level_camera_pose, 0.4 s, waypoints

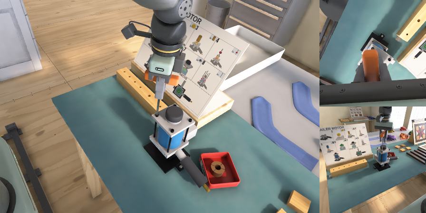R 38 383 437, 0 100 0, 21 0 98, 19. Camera 1474, 7 71 70, 100 -9 0
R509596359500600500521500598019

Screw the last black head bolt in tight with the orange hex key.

R509596359500600500589500546000
